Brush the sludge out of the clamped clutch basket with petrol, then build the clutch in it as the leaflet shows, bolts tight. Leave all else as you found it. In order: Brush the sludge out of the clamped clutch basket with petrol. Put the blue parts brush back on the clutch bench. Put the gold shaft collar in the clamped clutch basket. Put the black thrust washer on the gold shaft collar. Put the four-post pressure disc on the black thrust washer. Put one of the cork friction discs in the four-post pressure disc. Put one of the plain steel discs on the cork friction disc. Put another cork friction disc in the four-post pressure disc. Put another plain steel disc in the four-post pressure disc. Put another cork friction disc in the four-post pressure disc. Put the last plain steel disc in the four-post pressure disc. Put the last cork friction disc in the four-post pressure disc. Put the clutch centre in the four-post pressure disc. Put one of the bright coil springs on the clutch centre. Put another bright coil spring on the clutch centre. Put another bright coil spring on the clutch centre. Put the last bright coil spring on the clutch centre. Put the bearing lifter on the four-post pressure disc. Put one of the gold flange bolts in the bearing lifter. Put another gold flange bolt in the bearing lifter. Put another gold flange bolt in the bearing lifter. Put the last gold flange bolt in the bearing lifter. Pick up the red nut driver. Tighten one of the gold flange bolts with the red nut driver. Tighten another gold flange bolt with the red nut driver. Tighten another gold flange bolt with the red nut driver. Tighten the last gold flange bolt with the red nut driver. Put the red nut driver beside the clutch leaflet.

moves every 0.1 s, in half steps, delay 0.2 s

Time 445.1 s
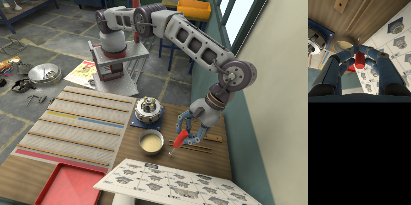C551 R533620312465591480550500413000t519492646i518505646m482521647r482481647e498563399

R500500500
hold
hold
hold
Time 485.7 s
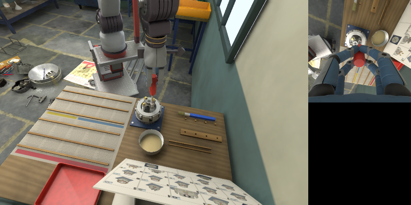C551 R502596351500600500500500400000t519493646i518507646m482507646r482493646e461506431

R500500500502616499500t499500500i500500501m500499500r500500499
R500500500500618500500r500501500
R500500500500618500500t499502500i500498499m500498499r500503499
R500502500500616500500t500501499i500499499m500498499r500502499
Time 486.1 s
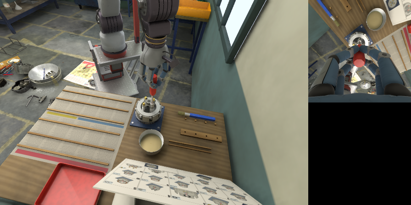C551 R502596351500600501423500436000t519492646i518507646m482508646r482492646e461506431

R500502500500616500500t500501500m500499500r500501500
R500500500500618500500i500500501
R500500500502618499500t499500500m500500501
R500502500502616499500r500500499
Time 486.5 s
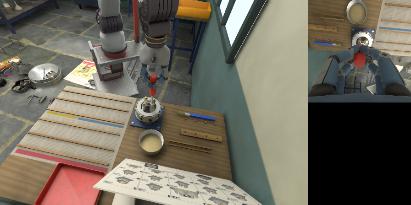C551 R502596351500600500400500507000t519492646i518507645m482507646r482492646e461506431

R500502500500594500500t499499500m500501500r500499500
R500502500500550500500i500501500
hold
hold
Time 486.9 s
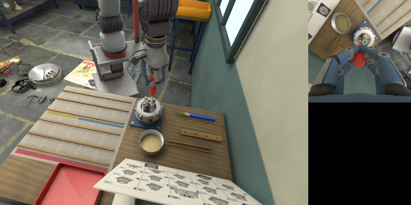C551 R502596351500600500439500580000t519491646i518507646m482508646r482492646e461506431

hold
Rt500498500i500503500m500502500r500498500
Rt500495501i500506501m500506501r500495501
Rt500493501i500508501m500508501r500492501
Rt499493501
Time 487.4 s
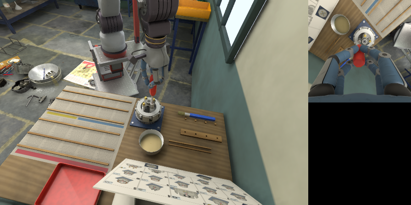C551 R502596351500600500441500581003t519490646i518509646m482509646r482491646e461506431

Rt499495500i500504500m500504500r500493501
Rt499496500
Rr500496500
Rt500499500
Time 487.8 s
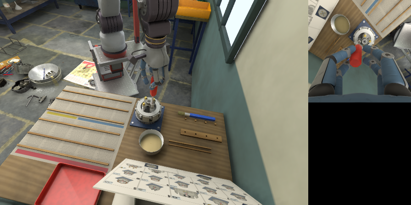C551 R502596351500600500441500581017t518483647i518516647m482516647r482484647e461506431

Rt500501500r500501500
R500500500500498500500t500502500r500502500
R500500500500482500500
R500500500500462500500
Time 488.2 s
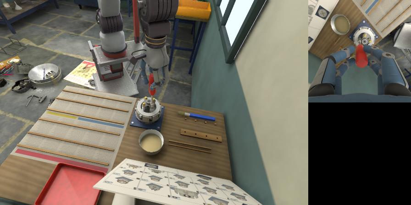C551 R502596351500600500441500581019t518482647i518516647m482516647r482482647e461506431

R500498500500428500500
R500498500498398501500
R500500500498386501500
R500500500500382500500
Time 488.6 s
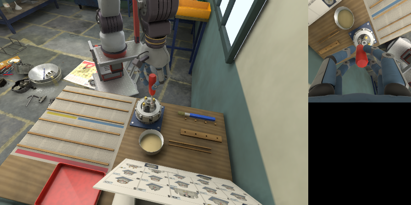C551 R502596351500600500420500560017t518483647i518516647m482516647r482483647e461506431

R500500500500380500500
R500500500498380501500
R500500500498382501500
R500500500500382500500
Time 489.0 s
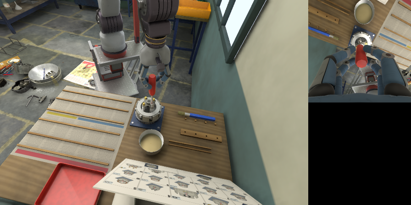C551 R502596351500600500406500466017t518483647i518516647m482516647r482483647e461506431

R500500500500382500500
R500500500500380500500
R500500500500380500500
R500500500500382500500
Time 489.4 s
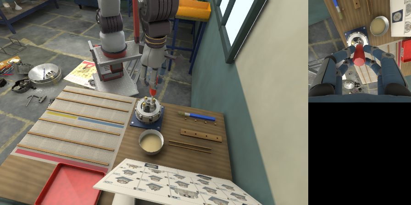C551 R502596351500600500467500406017t518483647i518517647m482516647r482483647e461506431

R500500500498382501500
R500500500498380501500
R500500500500380500500
R500500500500382500500
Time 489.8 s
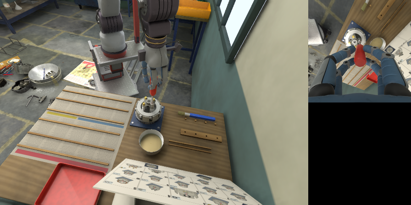C551 R502596351500600500552500415017t518483647i518517647m482516647r482483647e461506431

R500500500500382500500
R500500500500380500500
R500502500500380500500
R500500500498382501500
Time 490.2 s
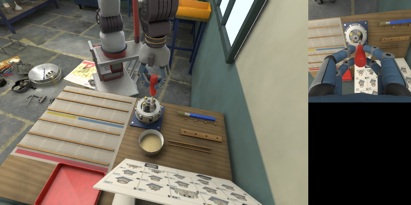C551 R502596351500600500599500487017t518483647i518517647m482516647r482483647e461506431

R500500500498382501500
R500500500498380501500
R500500500500380500500
R500500500500382500500
